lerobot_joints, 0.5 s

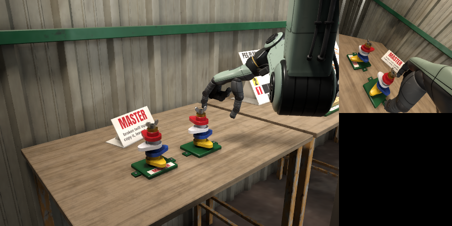R joints 40 -2 105 48 -89 -72, 483 -121 151, 17 13 -98, 78 59 21, 53, tips 19 9 149, 19 109 149, 8 52 90, -13 48 80. Torso joints 820. Base. Camera -238 414 427, 86 -42 -31, -44 -90 -3
{"j1.pos": 40.4, "j2.pos": -1.7, "j3.pos": 105.2, "j4.pos": 47.7, "j5.pos": -89.4, "j6.pos": -71.9, "grip.pos": 46, "thumb_x.pos": 19.3, "thumb_y.pos": 8.8, "thumb_z.pos": 148.7, "index_x.pos": 18.7, "index_y.pos": 108.5, "index_z.pos": 149.5, "middle_x.pos": 8.2, "middle_y.pos": 52.4, "middle_z.pos": 89.8, "ring_x.pos": -13.5, "ring_y.pos": 48.3, "ring_z.pos": 80.1, "t1.pos": 819.7, "forward.pos": 0.0, "left.pos": 0.0, "turn_left.pos": 0.0}

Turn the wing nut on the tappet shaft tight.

{"j1.pos": 37.6, "j2.pos": -6.7, "j3.pos": 110.2, "j4.pos": 46.7, "j5.pos": -87.5, "j6.pos": -70.0, "grip.pos": 43, "thumb_x.pos": 19.4, "thumb_y.pos": 8.7, "thumb_z.pos": 148.7, "index_x.pos": 19.8, "index_y.pos": 100.9, "index_z.pos": 150.5, "middle_x.pos": 8.2, "middle_y.pos": 52.4, "middle_z.pos": 89.1, "ring_x.pos": -14.0, "ring_y.pos": 48.3, "ring_z.pos": 79.8, "t1.pos": 819.7, "forward.pos": 0.0, "left.pos": 0.0, "turn_left.pos": 0.0}
